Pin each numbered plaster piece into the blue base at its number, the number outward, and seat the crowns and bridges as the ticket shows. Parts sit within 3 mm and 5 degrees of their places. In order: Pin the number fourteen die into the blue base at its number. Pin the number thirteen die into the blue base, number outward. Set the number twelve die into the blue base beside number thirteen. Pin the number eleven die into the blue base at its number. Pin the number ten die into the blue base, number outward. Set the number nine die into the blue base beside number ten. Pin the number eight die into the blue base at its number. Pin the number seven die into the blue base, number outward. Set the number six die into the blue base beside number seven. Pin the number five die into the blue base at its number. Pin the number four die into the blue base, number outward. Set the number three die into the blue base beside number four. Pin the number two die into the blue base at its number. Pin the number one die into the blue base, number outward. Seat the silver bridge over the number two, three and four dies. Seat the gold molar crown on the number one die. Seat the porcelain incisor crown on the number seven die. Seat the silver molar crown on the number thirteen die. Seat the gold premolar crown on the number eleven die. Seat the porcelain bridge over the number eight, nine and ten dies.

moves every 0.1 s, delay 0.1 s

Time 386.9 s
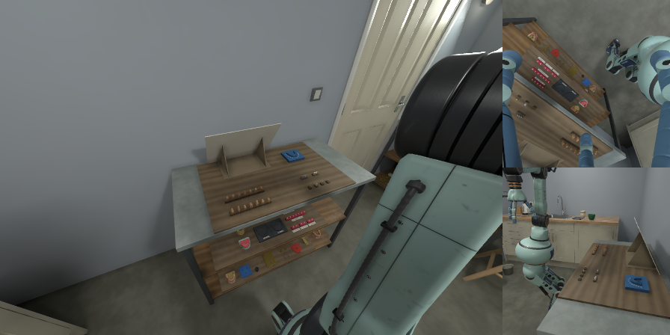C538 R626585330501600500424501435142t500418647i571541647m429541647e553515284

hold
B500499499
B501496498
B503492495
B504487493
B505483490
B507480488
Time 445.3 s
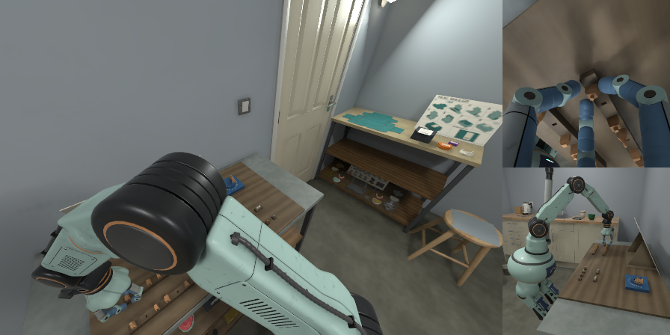C538 R410653287500600500533500595020t500485646i521512646m487508647e480539279

Rt500504500m505497500
Rt500504501m505498500
Rt500504500m505497499
Rt500505500m505497499
Rt500502499i499500500m503499499
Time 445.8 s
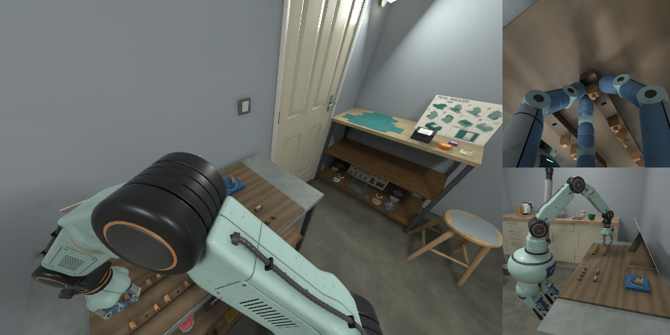C538 R410653287500600500533500595013t500491647i522512646m492504647e480539279

hold
Rt500502499i498499500m503499498
hold
R500499500
R500497501
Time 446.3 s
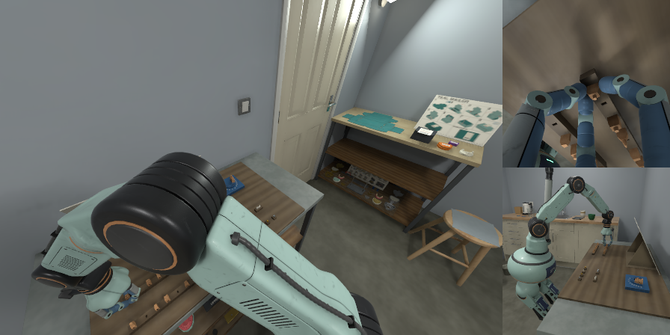C538 R410653287500600500533500595011t500492647i521512647m493504647e480539279

R500495501
R500494500
R500494499
R500494500
R500495500
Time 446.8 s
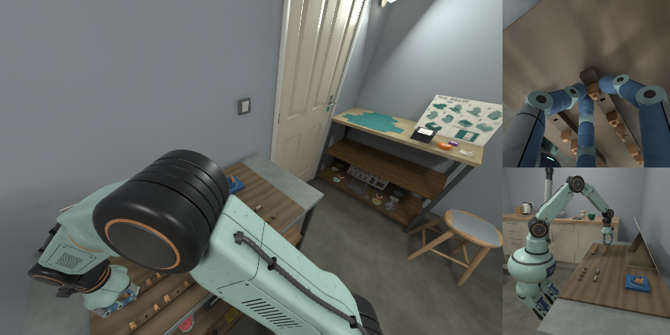C538 R410651287500600500533500595011t500492647i521512647m493504647e481538279

hold
hold
hold
R500493501
R501486503
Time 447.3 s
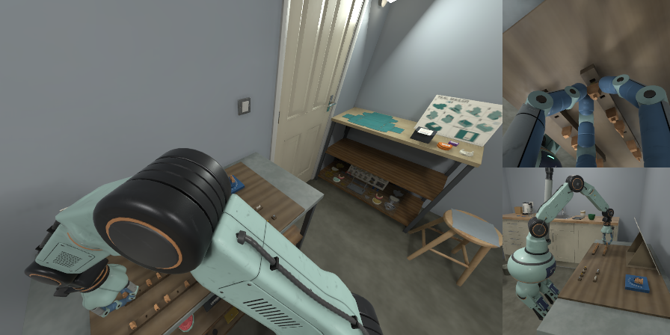C538 R410649287500600500533500595011t500492647i521512647m493504647e481538279

R506481509500499500500
R512480517500496500500
R520485531500493500500
R528493543500491500500
R532498551500489500500i498499499
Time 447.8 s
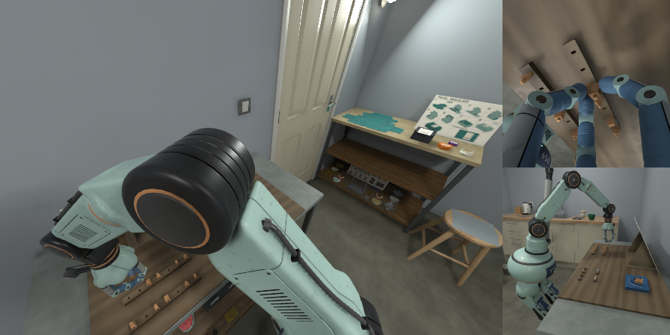C538 R417640298499600500525500597011t500492647i521512647m493504647e488533282

R534499554501488500500
R534500554501488500500
R534500554501488500500
R534500555501488500500
R534500555501488500500
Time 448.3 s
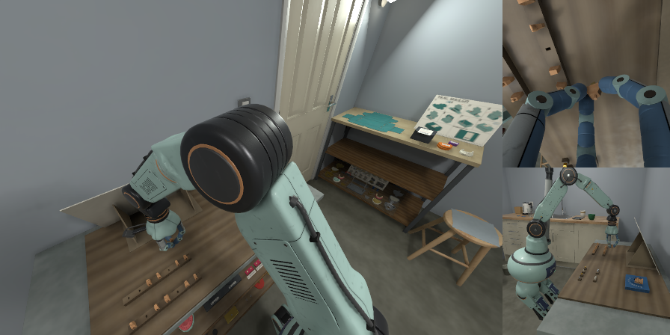C538 R436640328498600501503499600011t500492647i521512646m493504647e499529291

R533500554501488500500
R533500555502488500500
R532501555502488500500
R533501556501487499500
R532500556501487500500
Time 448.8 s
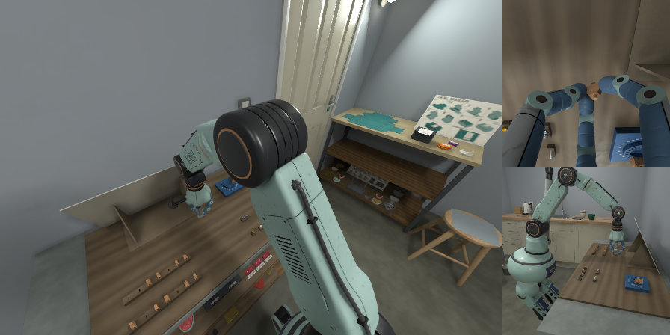C538 R454640359497600502480498598011t500492647i521512646m493504647e505531302

R532500557502488500500
R531500556502488500500
R530500558502488500500
R529501558502488500500
R527501555501489500500
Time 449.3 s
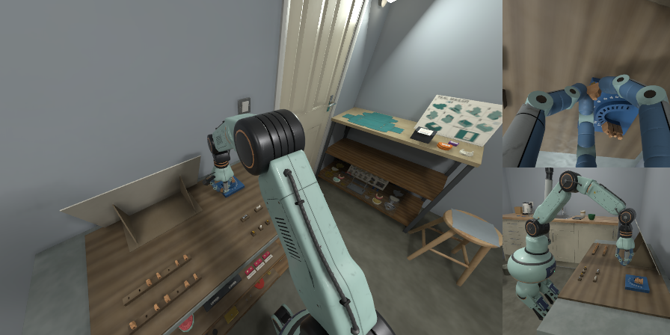C538 R471640391496600503457496590011t500492647i521512646m493504647e509539317

R522501549501490500500
R515501538502492500500
R509500524502495500500
R504500512
R501500504501499499500
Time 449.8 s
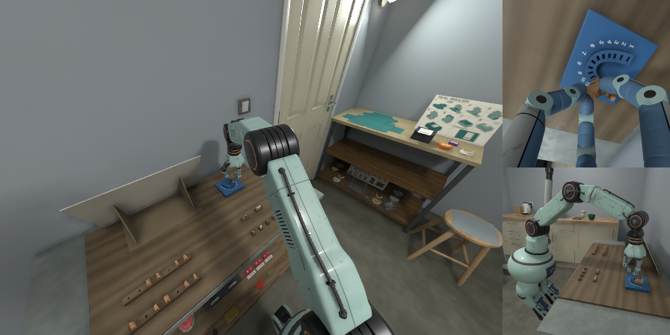C538 R481640411496600504444495583011t500492647i521512646m493504647e512552331

R500500501
hold
hold
R500503500
R499507500500500499500
R499510500
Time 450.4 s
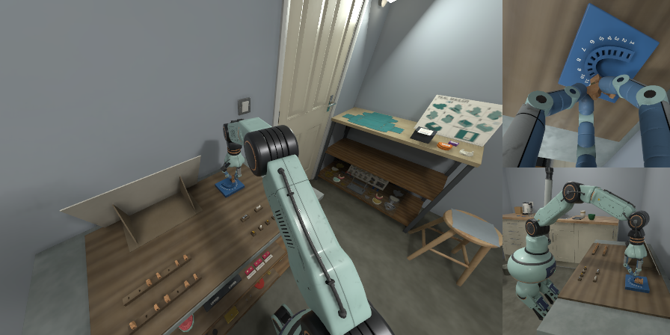C538 R481641412497600504444495583011t500492647i521512646m493504647e512553332

R500511500
R500509501
R500508502
R499506502
R500504501
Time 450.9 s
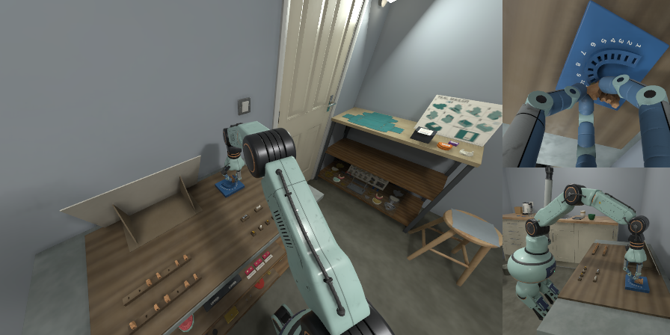C538 R481646412498600504444495583011t500492647i521512646m493504647e511555333

R500503500
R500503500
R500503500
R500503500
R500504500
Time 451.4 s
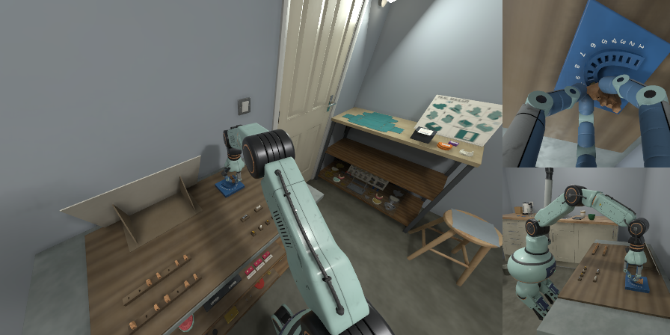C538 R481648413498600504444495583011t500492647i521512646m493504647e511556334

R500504500
hold
R500501500
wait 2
Rt500501499m502499499
R500501500t500501500i499500500m501500500
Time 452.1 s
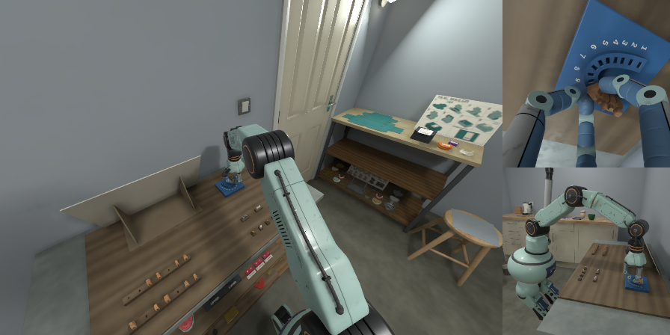C538 R481649413497600504444495583011t500492647i521512646m493504647e511557334

Rt500499500i501501500m499501500
Rt500497500i503502500m497502500
Rt500494500i505503500m495502500
Rt500481500i513507500m483509500
Ri509505500
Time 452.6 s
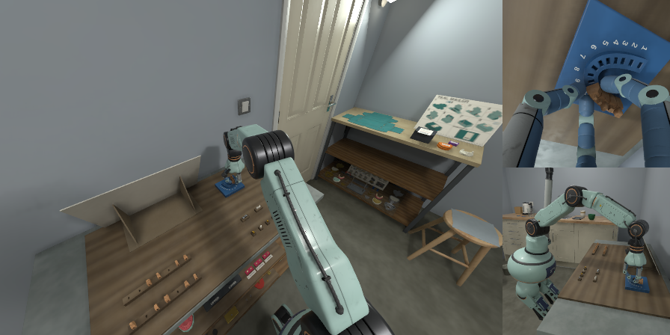C538 R481650413497600504444495583017t500489647i524514647m491506647e511557334

R500497500i503501500m489507500
R500491500i496498500
R499485498500501500500i493496500
R499480496i494496500
R496483488500502500500
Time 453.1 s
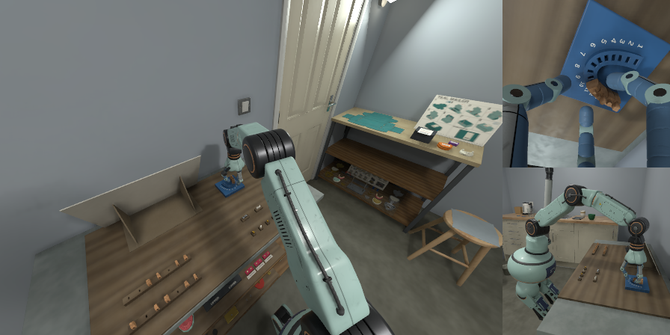C538 R480646412497600504444495583043t500472647i528516647m476514647e511555333

R491491475500505500500i498499500
R486496461499508499500
R482498449499511499500
R479499443499512500500
R479499441499512500500
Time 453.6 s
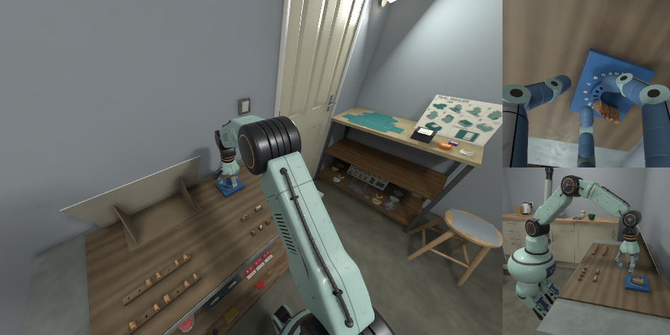C538 R475641396498600504455495589040t500472647i524514647m476514647e510543322

R479499440498512500500
R478500439498512500500
R478500439498512500500
R479500439499513500500
R479499441499513500500
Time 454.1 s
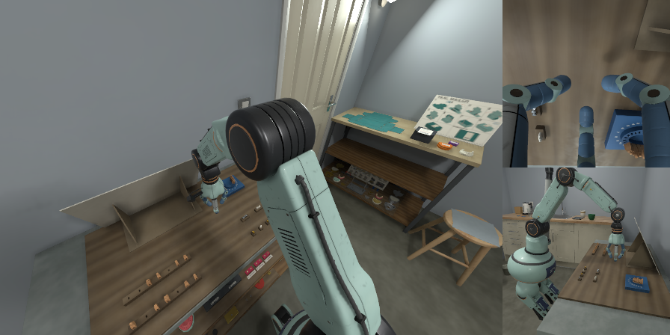C538 R463641362499600503476497597040t500472647i524514647m476514647e508530304

R479499441498512500500
R479500441498512500500
R478500442499512500500
R478500441499512500500
R479500441498512500500
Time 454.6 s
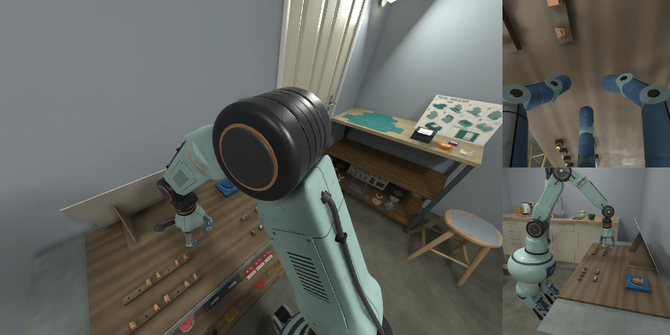C538 R451641329500600503500497600040t500472647i524514647m476514647e508524290

R478500440498513501500
R478500440498513500500
R479500443499512500500
R480502447499511500500
R484507457498508500500
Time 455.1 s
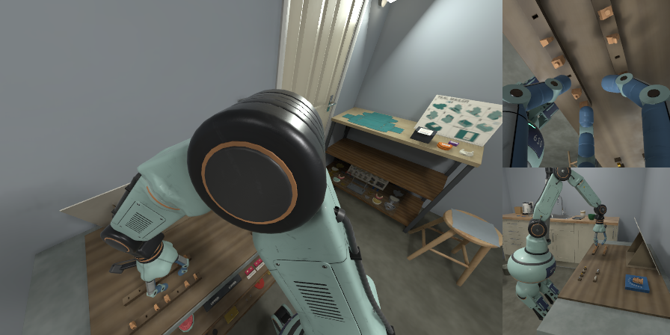C538 R440641296500600502524498597040t500472647i524514647m476514647e504523280

R489513472498506500500
R493518484
R497521494
R499520499500500501500
R500516501
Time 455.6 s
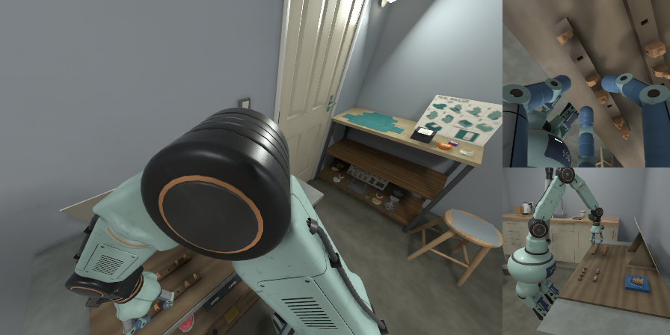C538 R435649282501600500533500594040t500472647i524514647m476514647e497526277

R500510500
R500504500
hold
hold
hold
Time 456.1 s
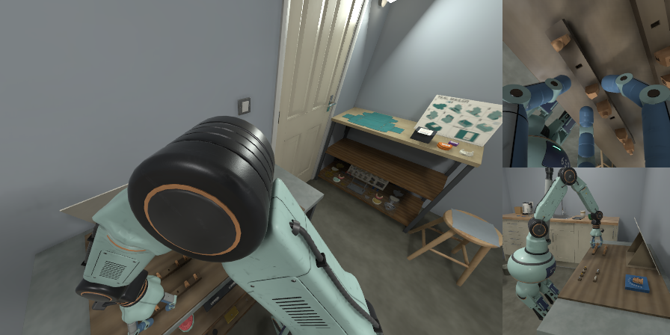C538 R434653282500600500533500594040t500472647i524514647m476514647e494528278

Rt500506500i496497500m505497500
hold
Rt500506500i495497500m505497500
Rt500506500i495498500m506496500
Rt500506500i495498500m506497500
Rt500506500i500500499m506496500
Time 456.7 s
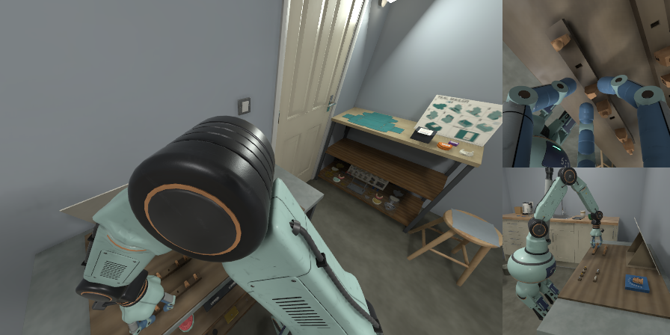C538 R434653282500600500533500594027t500480647i520511647m482511647e494528278

Rt500506499i500500499m506496499
Rt500506499m506496499
Rt500505500m506497499
Rt500504500m505497500
Rt500500501m505498500
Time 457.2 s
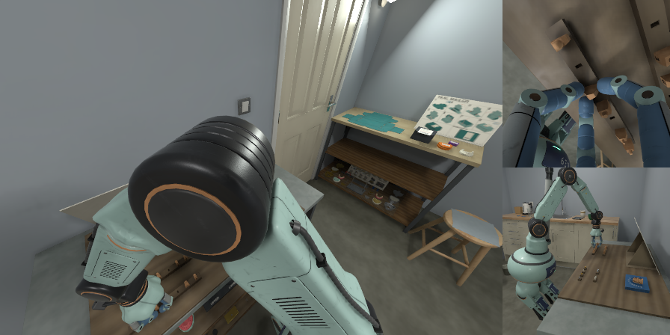C538 R434653282500600500533500594014t500489646i520511646m490505647e494528278

Rt500499500m506497499
Rt500502499m502500498
Rt500502499m502500498
hold
Ri498499500
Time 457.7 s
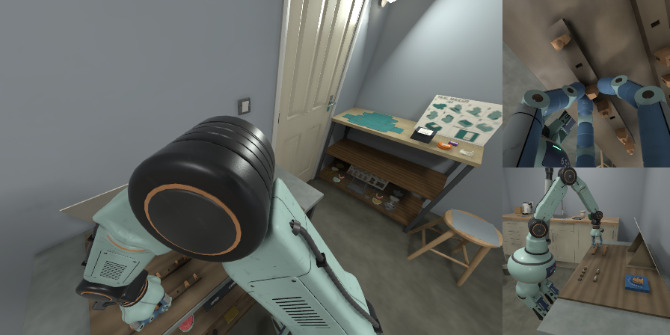C538 R434653282500600500533500594012t500490647i520512647m492503647e494528278

R500498500
R500497500i498499499
R500495500
R500494500
R500494500
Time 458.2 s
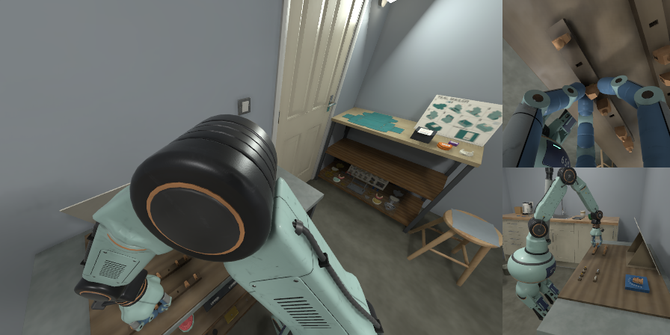C538 R435652282500600500533500594011t500490647i520512647m492504647e495527278

R500494500
R500495500
hold
hold
hold
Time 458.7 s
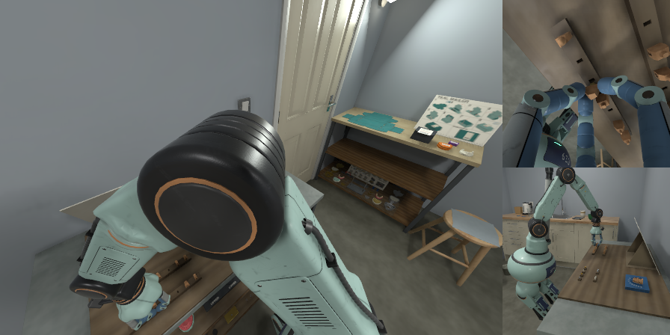C538 R434649282500600500533500594011t500490647i520512646m492504647e496526277

R500493501
R501486503
R504480511500499500500
R508479522500497499500
R513486538500494499500
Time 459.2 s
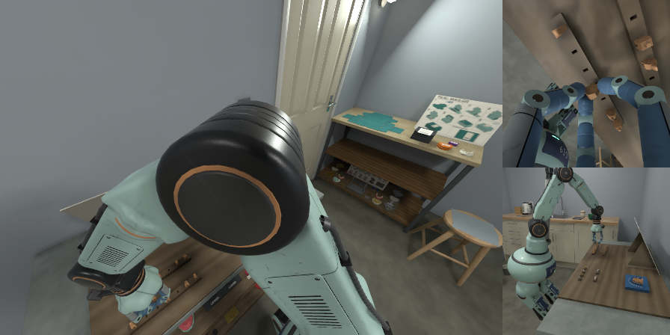C538 R436643286500600500531500595011t500490647i520512646m492504647e500524278

R517495551500492500500
R521498560500491500500
R522499562500490499500
R523500564500490499500
R523501564501490499500
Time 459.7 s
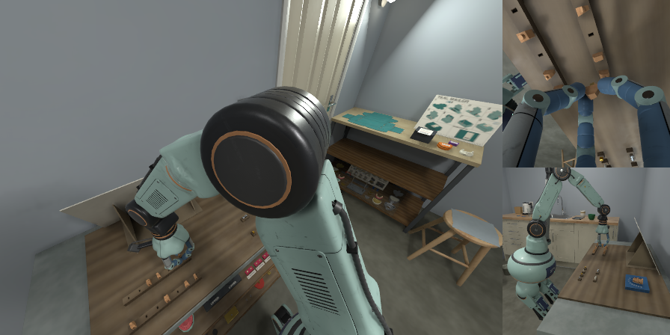C538 R446640316501600499516501599011t500490646i520512646m492504647e506523285

R522501563501490499500
R523501564501490499500
R523501565501490500500
R522500564501490500500
R522500564501490499500
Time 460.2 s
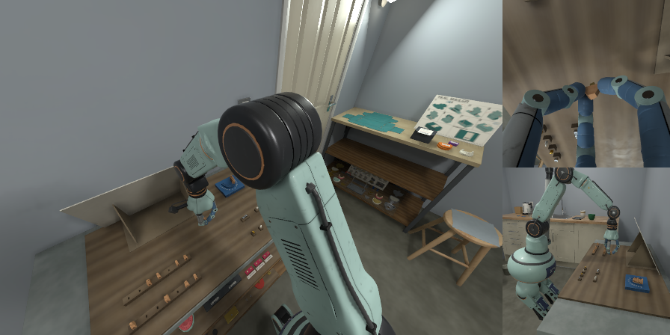C538 R459640351501600500497500600011t500490646i520512646m492504647e507527298

R522501563501490499500
R523501565500490499500
R523501564500490499500
R522501562501491500500
R522501562501491500500
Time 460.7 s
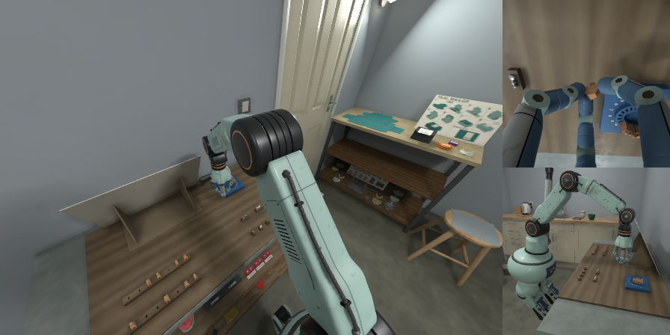C538 R471640386502600499478501598011t500490646i520512646m492504647e508539316

R519501555501491499500
R515501544501493499500
R509501527501496500500
R504501513501498500500
R501500504
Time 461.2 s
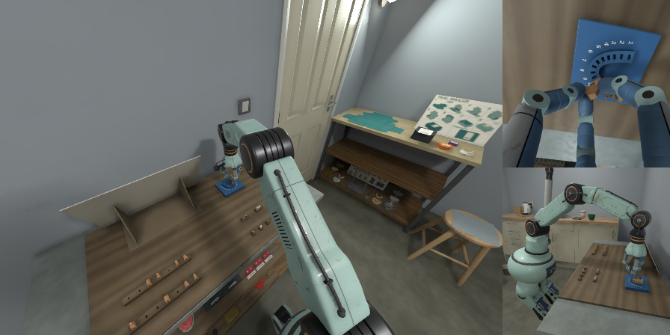C538 R480640409503600500466501594011t500490646i520512646m492504647e510554331

R500500501
R500500500501500500500
R500500500
hold
hold
R500503500499501499500
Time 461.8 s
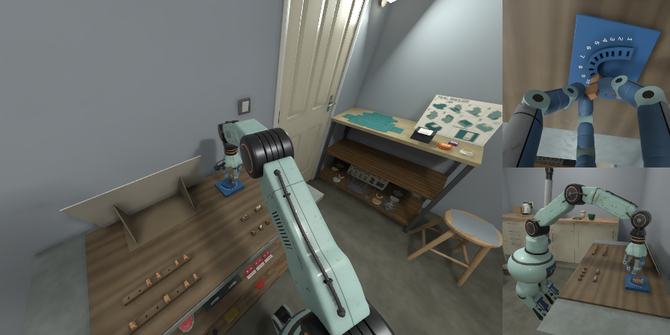C538 R480640410503600501466500594011t500490646i520512646m492504647e510555332

R500507500499502498500
R499510500500502499500
R499510500
R500509501
R501508501
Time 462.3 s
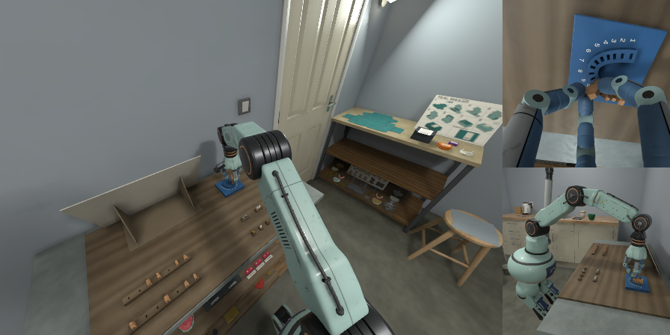C538 R480644410505600500468501595011t500490646i520512646m492504647e509557333

R501506502
R500504501
R500503501
R500503500
R500503500
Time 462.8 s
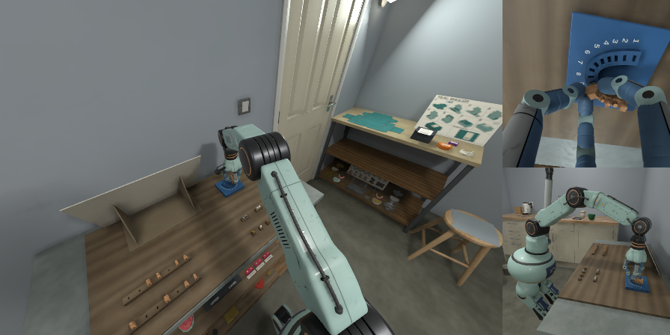C538 R480647410504600500468501595011t500490646i520512646m492504647e509558334

R500503500
R500504500
R500504500
R500503500
hold
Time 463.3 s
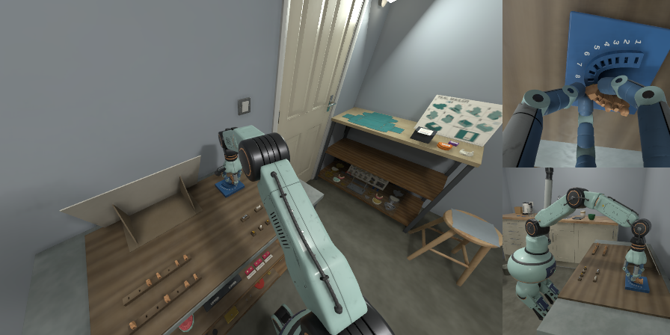C538 R480649410504600500468501595011t500490646i520512646m492504647e509559334

hold
hold
Ri499500500m501500500
R500501500t500499500i499500500m500499500
Rt500498500i502501500m498501500
Rt500495500i504502500m496502500
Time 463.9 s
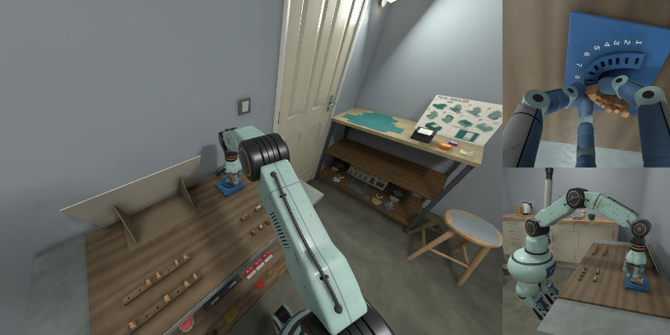C538 R480649410504600500468501595012t500490646i520512647m492504647e509559334

Rt500487500i510505500m487508500
Rt500484500i510506500m485510500
Ri505503500
R500497500i499499500
R500490500i495497500
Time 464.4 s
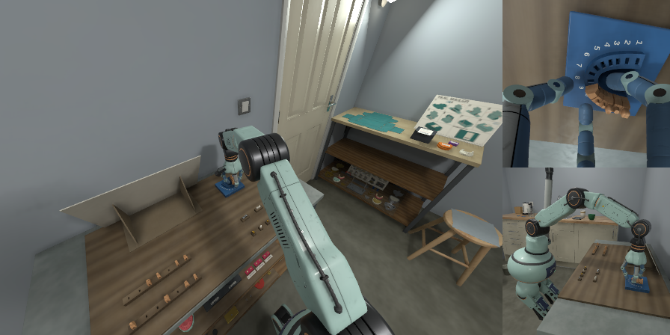C538 R480649410504600500468501595041t500474647i530517647m478512646e509559334

R500484498i495497500
R499480495500501500500
R496484486500503500500
R492491472500505500500
R488496458500508500500
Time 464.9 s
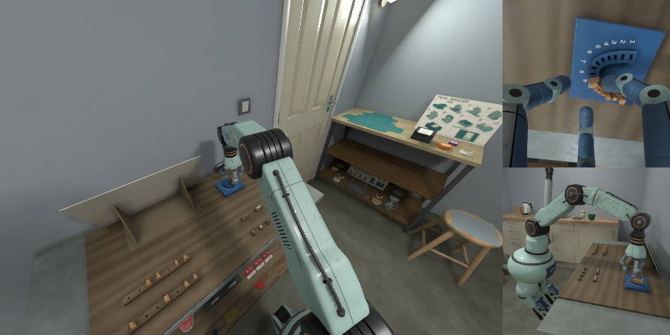C538 R479642407504600500470501595040t500472647i524514647m476514647e509554331

R485498447500511501500
R482499440500512501500
R480499436500513501500
R479500438500513501500
R478500439499512500500
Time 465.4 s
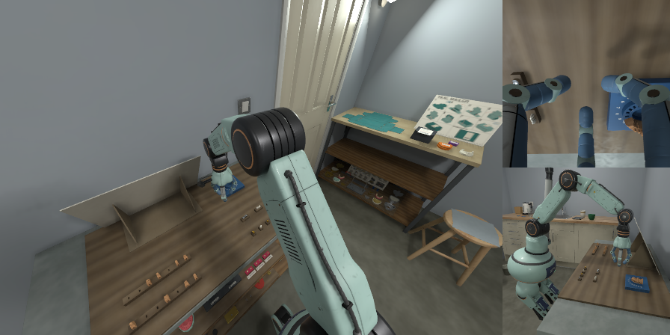C538 R470641378503600501490499599040t500472646i524514647m476514647e508536313

R476499439499512500500
R475499440499512501500
R474500440499512501500
R473500440500513501500
R473500442500513501500
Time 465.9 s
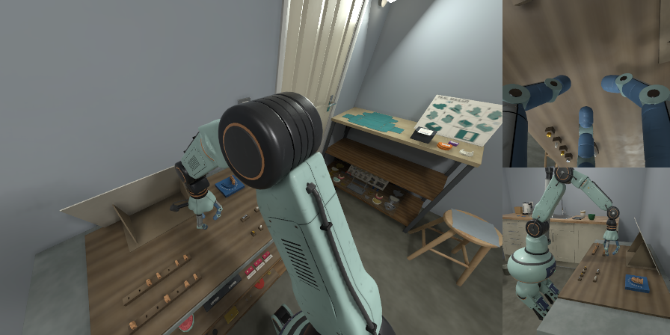C538 R457641344502600500513499599040t500472647i524514647m476514647e507527297

R474501448499511501500
R478506457499509501500
R485513471499506501500
R490519483499504501500
R496522494
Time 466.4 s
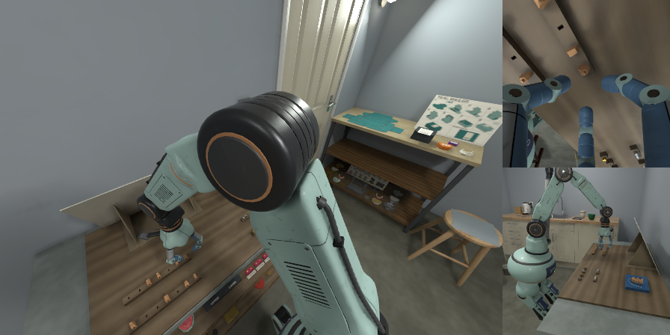C538 R445644318501600501532499595040t500472647i524514647m476514647e504525288

R499520499
R500516500
R500510500
hold
hold
